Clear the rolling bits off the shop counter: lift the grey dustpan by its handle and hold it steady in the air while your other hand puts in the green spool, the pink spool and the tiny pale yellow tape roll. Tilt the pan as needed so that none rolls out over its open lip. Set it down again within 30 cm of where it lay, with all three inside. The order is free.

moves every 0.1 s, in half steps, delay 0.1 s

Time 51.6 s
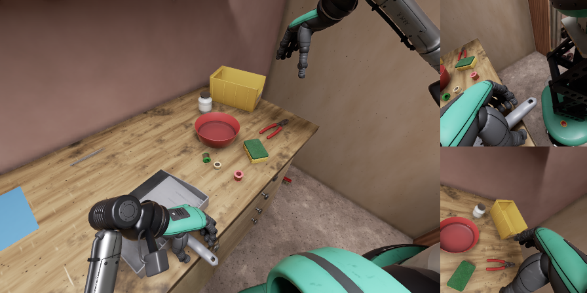C544 R547549382500600500476500597096t515488623i521606624m504606625r487607622l472604602e627542341 L493622289519595476422500437046t515484624i521423625m504423626r488422622l473420609e472599209

L500540500
L500522500
hold
L500500500
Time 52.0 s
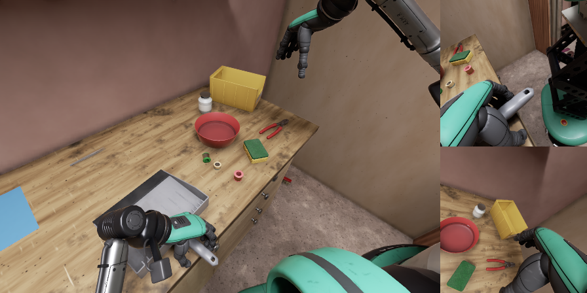C544 R547549382500600500476500597096t515488623i521606624m504606625r487607622l472604602e627542341 L493630289519595477422500437046t515484624i521423625m504423626r488422622l473420609e473600207

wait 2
Lt502485500i500507501m499509501r500505500l499514500
Li501514498m499514496r498508502
Li501515497m500514495r499514497l500514499
Li501515496m501514494r500514496l502513498
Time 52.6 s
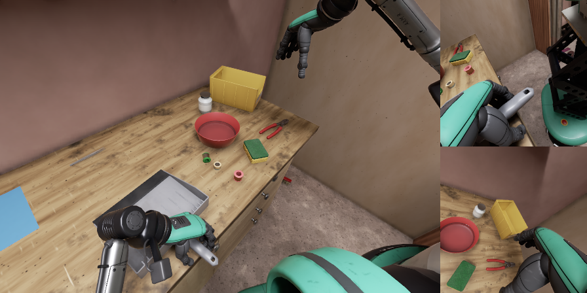C544 R547549382500600500476500597096t515488623i521606624m504606625r487607622l472604602e627542341 L493630289518596477422500437028t516474624i521430625m504431625r487426622l472431610e474600207

Li500514495m501513493r501514495l503512497
Li499513494m501512493r501513494l504511496
Li498513493m500512492r501513494l504511495
Li498512492m500511491r502512493l504510495
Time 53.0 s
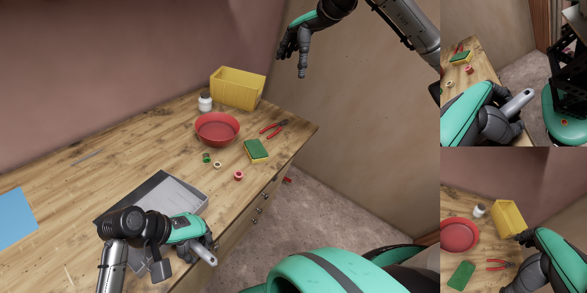C544 R547549382500600500476500597096t515488623i521606624m504606625r487607622l472604602e627542341 L493630289518596477422500437006t517469624i522449619m505448616r487444617l475446606e474600207

Li498512492m501510491r502511492l504510494
Li499511491m501509490r502511492l504509493
Lt499497500i499511491m500509490r501510491l503509493
Lt499494500i500510491m500508490r501509490l504508492
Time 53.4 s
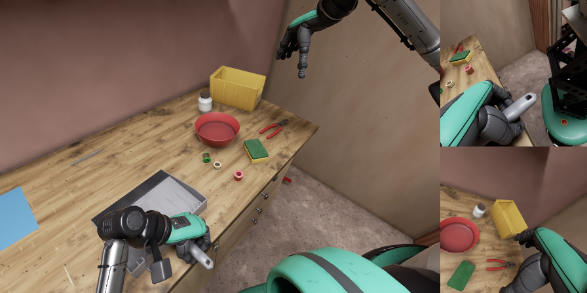C544 R547549382500600500476500597096t515488623i521606624m504606625r487607622l472604602e627542341 L493630289518596477422500437000t517471625i520461611m505461605r490460607l479459599e474600207

Lt500491499i500510490m499507489r501509490l504508492
Lt500488499i499509490m499507489r501508490l504507491
Lt500486498i499506492m499506489r501507489l504505492
L500498500t501489498i499504494m501505489r501506489l504503494
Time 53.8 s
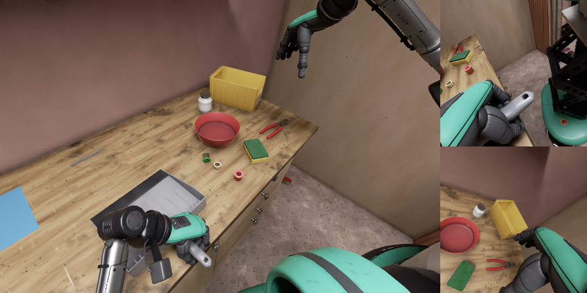C544 R547549382500600500476500597096t515488623i521606624m504606625r487607622l472604602e627542341 L493630289518595477422500437000t516473626i520466606m505470593r491471595l481470589e474600207

Lt501487496i499504494m502505488r501504491l503501495
Lt500486495m503504489r500502493l503501495
L500498500t498485493i499505493r500501494l503500496
Lt496485492m501500494r500500495l503500496
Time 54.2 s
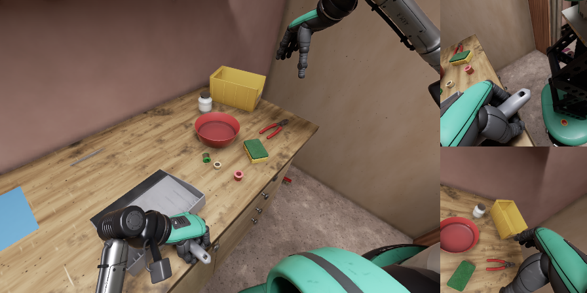C544 R547549382500600500476500597096t515488623i521606624m504606625r487607622l472604602e627542341 L493630289519595477422500437000t517470625i519465605m505473586r492476585l482473582e474600207

Lt495486494i499505493m500499495r500500495l503500496
Li499505493m500499496r499500495l503500496
Li500505493m501499495r499499495l503500495
Ri501500500r500487501l500497502 Li500504493m501499495r499499495l503500495
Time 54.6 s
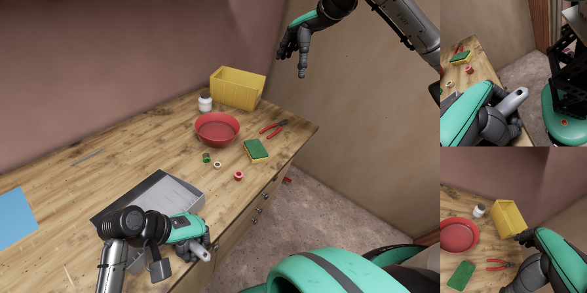C544 R547549382500600500476500597096t515488623i521606624m504606625r487607622l472604602e627542341 L493630289519595477422500437000t516467622i519466601m505472584r492476581l482473578e473600207

Ri502500500m501500500r500460494l502476507 Li500504493m501500495r500499495l503500495
Ri502500500m502500500r502440468l506444494 Lt498489497i499504492m501500494r500499495l503499495
Rm502500500r503450451l507440465 Lm500499494r499499495l502499496
Rr503477455l504464454 Li499505492m500499495r499499496l502499496
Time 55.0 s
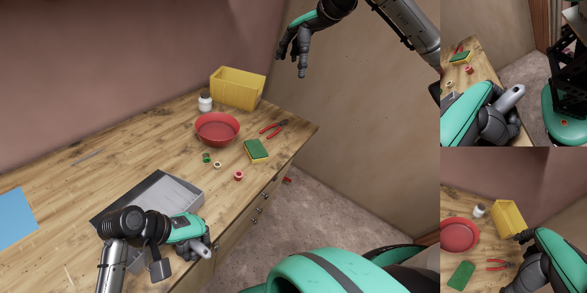C544 R547549382500600500476500597096t515488623i523605624m505606625r487563613l474574609e627542341 L493630289519595477422500437000t514464621i519466598m505470580r492475576l482473574e473600208

Rl501492468 Li500505492m500498496r499498496l502499495
Rl500501486 Li500505492m500498496r499498496
Rr500500497l501501494 Li500505492m500498496r499498496l502499495
Lt502490497i500504492m500498496r499498496l502499496
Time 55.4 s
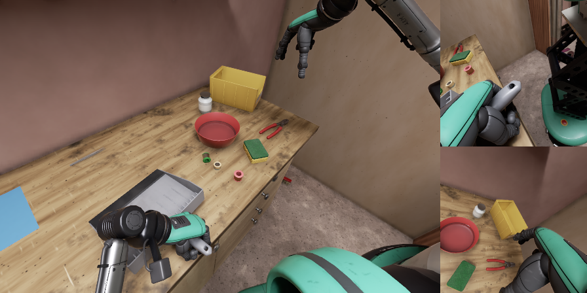C544 R547549382500600500476500597096t515488623i523606624m506606625r490540568l478539563e627542341 L493630289519595477422500437000t512463621i519466595m505467573r492473571l481471569e473600207

Li499504492m500498496r499498496l501499496
Li499504492m500498496r499498497l501499496
Li499504491m500498496r500498497l501499496
Lm500498496r500497497l502499495
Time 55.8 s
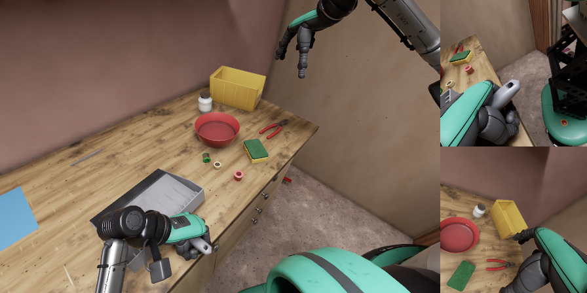C544 R547549382500600500476500597096t515488623i523606624m506606625r490540567l479539559e627542341 L493630289519595477422500437000t512462620i519466592m505465569r491471568l481470566e473600207

R499502499500498500500t500502501i500495501m500498500 L500498500501500501500m501497496r499498497l502499494
R483516491504490499500t500507501i500489501m500492500 L501496501506500503500i500504492r499498497l503499493
R464534485510478496500t500511501i501486501m500488500 L498494504511500506500l503499493
R447550476513470493500t500513501i501488500m500488500 L491492508517498509500i500503492m500497496l503499492
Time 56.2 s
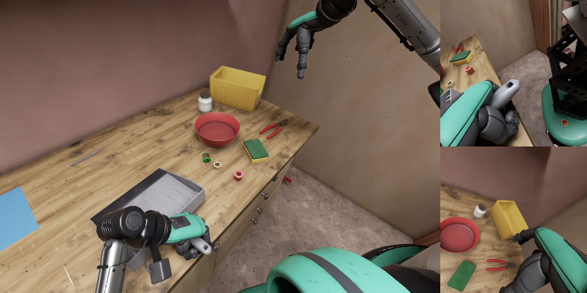C544 R546550381500600501473499596096t515491624i523599625m506603625r490540566l479539559e627542341 L493629289519596478422500437000t512461620i519466589m506463567r491469566l481469564e474600207

R438558473516464493500t500512500i500489500m500488500 L483490514524498511500i500503492m499497496
R437560472516462493500t500512500i500490500m500488500 L475488518529500513500
R438560473516462493500t500510500i500496500m500490500 L471484519532502516500
R438558473516464493500t500505500i500497500m500495500 L471482516532506516500i499502493m500498499
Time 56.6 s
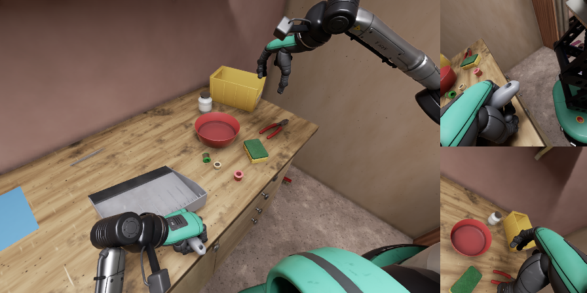C544 R534561377503599511452492587064t515506624i524584626m506587625r490540566l479539559e624547342 L490628292513599492423505437000t512458619i520466585m506461565r491468564l481470561e477603205

R437560472517464492500t500501500m500499500 L474480508532512514500i499502493m500497499
R438560473517462492500t500511499i499493499m500495499r500501498l500500499 L482480498529518511500i500501493m500496498
R440562472516462493500t500501500i500499500m500499500r500500499l500499500 L488480490522522509500i500501494
R444564473516462493500i500501500l500500501 L489482488514522506500t502497499i500500494m500497497
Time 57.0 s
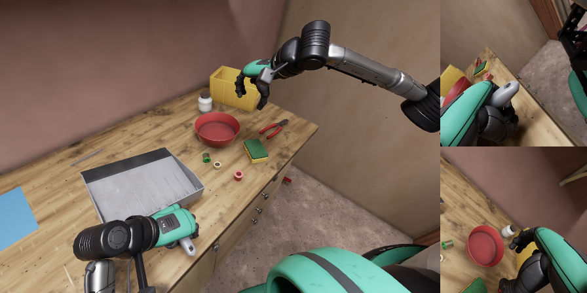C544 R522573372505597524431486571052t515513624i524580625m506581625r490540566l479539559e620552343 L484625295505599512418511444000t512457618i519466579m506460565r491468564l481470561e482607204

R444566473517462495500r500500501l500500501 L485486487507520504500t501499500i500499495
R447568476517462495500 L482490490503516503500
R447570476516462493500e479538498 L482494492501512501500e483486505
R451572478516464493500 L487496498e487488504
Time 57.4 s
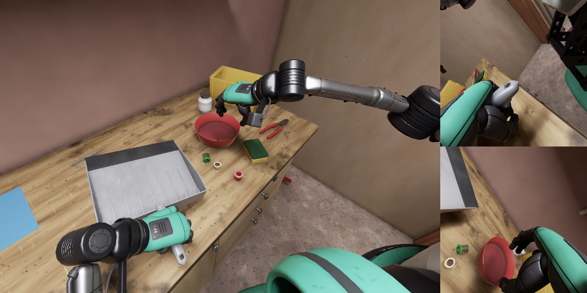C544 R510586367501593536414483548053t515513625i524580625m506581625r490540566l479539560e616558343 L481622293505598518411512457000t513456618i520465573m506459564r491468564l481469561e481607205

R455576479516464493500
R461578482516462493500
R468580484516462493500
R473582487516464493500e492520497
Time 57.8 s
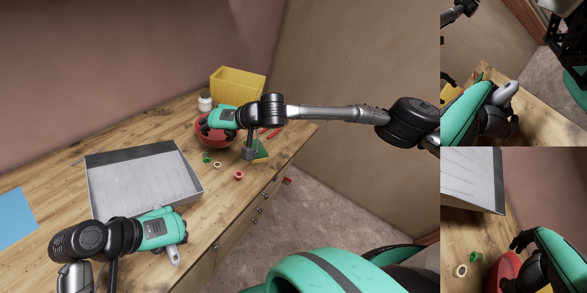C544 R500601363496589546404484523053t515513625i524580625m506581625r490540566l479539560e611565342 L479622293506598517410512459000t513457619i520465573m506459564r491468564l482469561e479606205

R480582488514466495500e494500497 Li500498496m500501499
R489570494513470496500e496488498
R496554496509476497500e497496500 Lm499502498
R500530497506486497500 Li501498497
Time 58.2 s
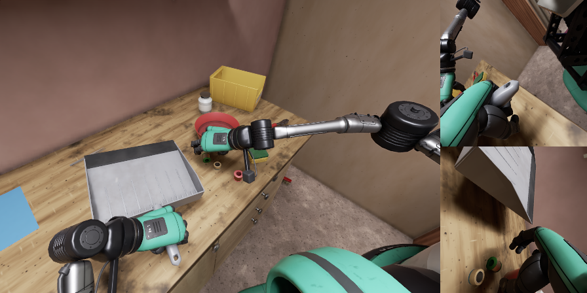C544 R496617362488584553401487498053t515513625i524580625m506581625r490540566l479539560e610566341 L480622293506598517410512459000t513458619i520463569m506460565r491468564l482469561e479605205

R501510499 Li501497497m499500497
Lm500498497
hold
hold
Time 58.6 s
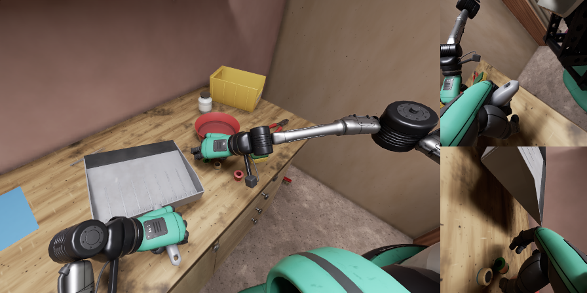C544 R495621361485583554401488491053t515513625i524580625m506581625r490540566l479539560e610566341 L480622293506598517410512459000t513458619i521460566m505460564r491468564l482470561e479605205

Li500498498m500499500
R499500501t500503500i500498500m500498500
R495508513t500508500i500492500m500492500 Li500498498m501498500
R491518525t500513500i500488500m500488500 Li500498498m501498499
R491528531t500512500i500488500m500488500e487528495 Li500497497m501498497
R489532529t500511500i500489500m500488500e492542494
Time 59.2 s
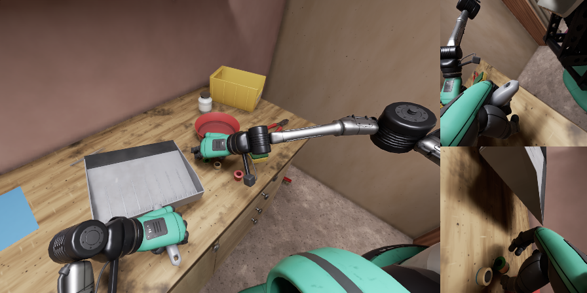C544 R494623364486583554401488491039t515520625i524573625m506574625r490540566l479539560e608567341 L480622293505598517410512459000t513457619i521458564m506459565r491468564l482470561e479605205

R494532522t500504500i500495500m500495500e493538496
R497524517t500504500i500496500m500496500
R500514508t500502499m500499499
Rt502510497i499495498m500496498r500500498l500500498
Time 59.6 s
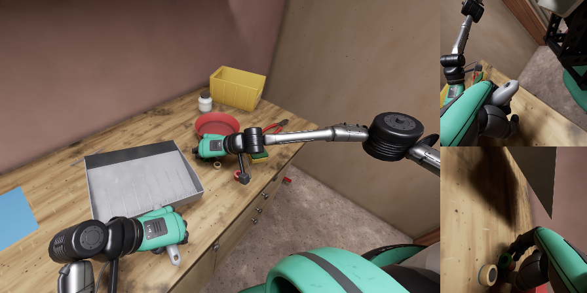C544 R493628368485583554401488491021t514528625i524564626m506564625r490540566l479539560e607574340 L480622293506598517410512459000t513457619i520458564m506459564r491468564l482470561e479606205

R501508504t503516495i499492497m500493497r500500497l501500497
Rt503517495i499491497
Rm500493498r500500497l501501497
R501508501499500499500r500500497 L500498500
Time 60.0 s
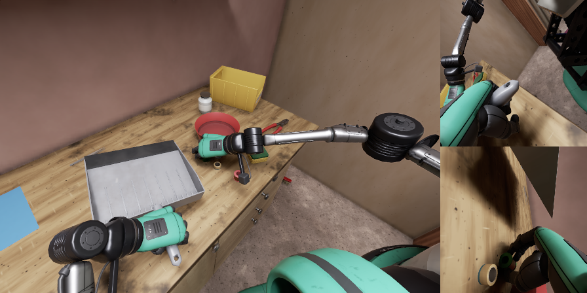C544 R493628369485583554401488491019t514529624i524563625m506563624r490540563l479539557e606574340 L480622293505598517410512459000t513457619i520458564m506459564r491468564l482470561e479606205

Rt504516496l500500498
Rr500500497l500500498
hold
R503508503r500501497l500501498
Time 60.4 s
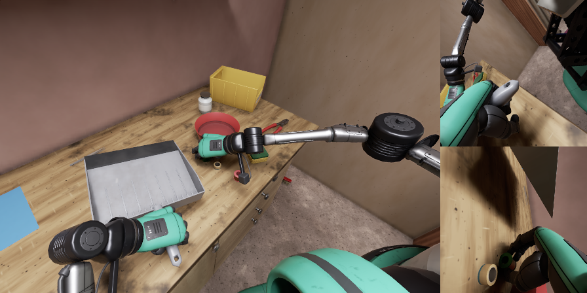C544 R493628369485583554401488491019t514529624i524563625m506563625r491540560l479540554e606574340 L480622292505598517410512459000t513457619i520458564m506459564r491468564l482470561e479606205

hold
R501506504
Rt505516495r499501498l500501498
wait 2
R503484503r500502499
R503458503497502500500
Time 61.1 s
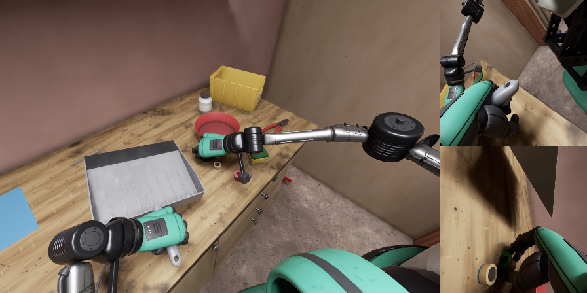C544 R493628369485583554401488491019t515529624i524563625m506563625r490542556l478542551e606573340 L480622292505598517410512459000t513457619i520458564m506459564r491468564l482470561e479606205

R500426503493506504500e503452503
R499406499486510505500e501448501 L503496500503502500500
R497398494479516509500 L508498503503504497500
R495404491471520511500 L515500507502504493500
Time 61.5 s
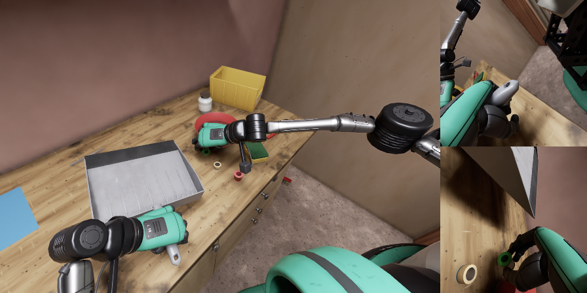C544 R493616369485585550401486495018t517530624i524564625m506562625r490543556l478542551e607566340 L480622293506598517409513459000t513457619i520458564m506459564r491468564l482470561e479605205

R489406488470522512500t501515495i498490497 L522500512503506489500
R485410481469522513500 L528500515503508486500
R478422465469522513500 L529498516503508483500
R470438451469520513500e478470485 L528498515503508483500
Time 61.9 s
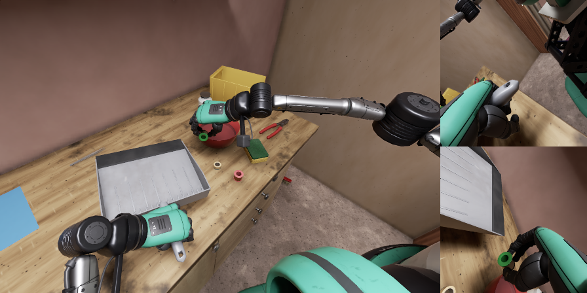C544 R491598366484593534403479513018t517530624i524564625m506562625r490543556l478542551e606559340 L484622295514597517409520463000t513457619i520458564m506459564r491468564l482470561e478606207

R459464437470518515500e472472482 L524498513505506487500
R454486428470516515500e469486482 L518500508503504492500
R452498424470516515500e467498482 L510498504503502494500
R454498425470514515500 L504498502
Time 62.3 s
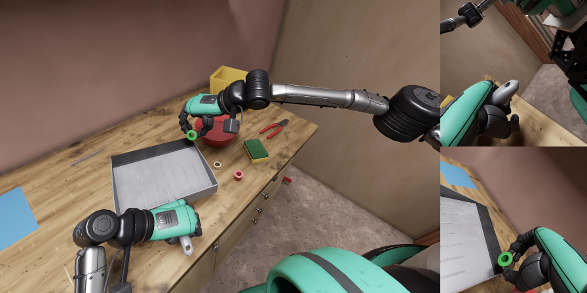C544 R483589354478596516408474530018t516530624i523564625m506562625r490543556l478542551e601555337 L489622298525595517410529467000t513457619i520458564m506459564r491468564l482470561e477606209

R454500425470512515500
R454502425469512513500t500515496
R455508427469512513500
R457518428469510513500
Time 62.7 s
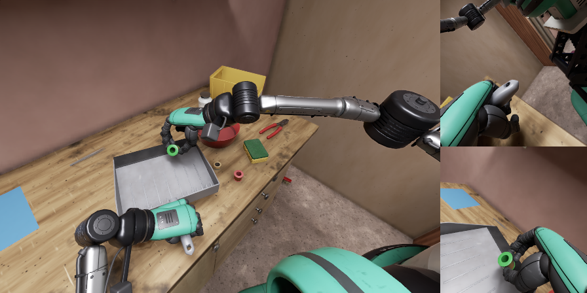C544 R473590338470595498414474544018t516530624i523564625m506562625r490543556l478542551e594556333 L490622298527595517411531468000t513457619i520458564m506459564r491468564l482470561e477606210

R463538441471508513500
R471554455476506512500
R485562476484504507500
R495558486
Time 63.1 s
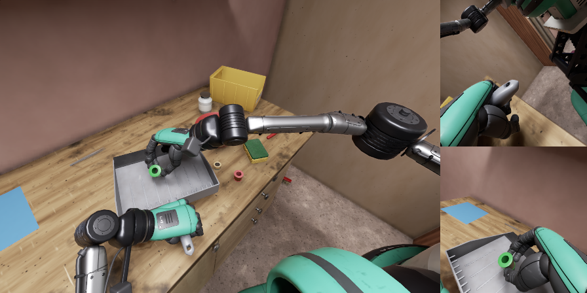C544 R465596326461590481419477554018t515530624i523564625m506562625r490543556l478542551e589563330 L490622298527595517411531468000t513457619i520458564m506459564r491468564l482470561e477606210

R500542497e500528500
R501530499e500528500
hold
R501504499
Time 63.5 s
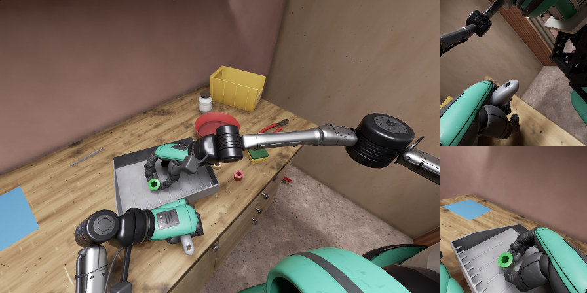C544 R464605324460589478420478555018t515530624i523564625m506562625r490543556l478542551e589569330 L490622298527595517411531468000t513457619i520458564m506459564r491468564l482470561e477607210

hold
hold
hold
R501502501t503515495
R501506501
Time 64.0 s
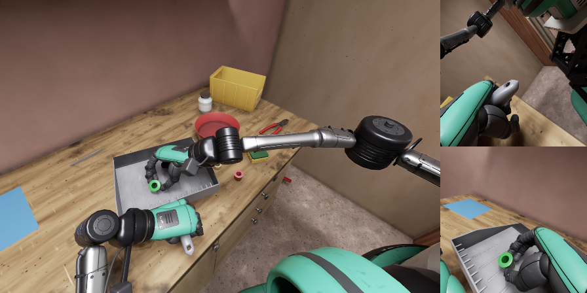C544 R464606324460589479420477555018t515530624i523564625m506562625r490543556l478542551e589569330 L490622298527595517411531468000t513457619i520458564m506459564r491468564l482470561e477607210

R501510501 L500498500503500503500
R501496499
Li500501499m498501499
Lm497501499
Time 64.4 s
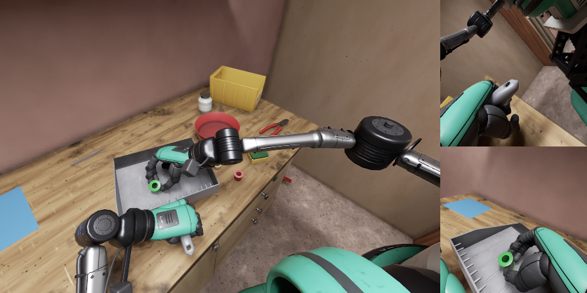C544 R464606324460589479420477555018t516530624i523564625m506562625r490543556l478542551e589570330 L490623298526595517411531468000t513457619i520458564m506459564r491468564l482470561e477607210

Lm497501498
hold
Li501499498m500500497
Rt501509498i499494498m500497499 Li501498498m502499497
R500498500t500501500i500499500m500499500
R500496500t500499500i500501500m500501500
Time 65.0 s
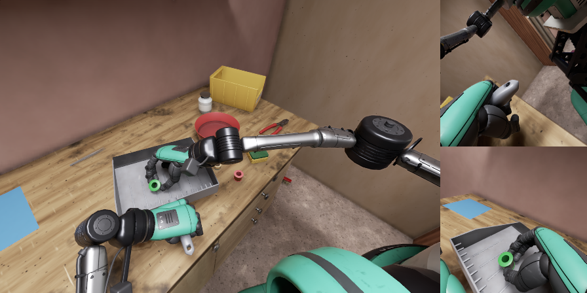C544 R464606324460589479420477555018t516530624i523564625m506562625r490543556l478542551e589569330 L490623298526595517410531468000t513457619i521459564m504460564r491468564l482470561e477607210

Rt500499500i500501500m500502500
R500490500t500498500i500502500m500503500
R500474500t500498500i500502500m500503500
R507450502t500493500i500507500m500509500r500498502l500499501
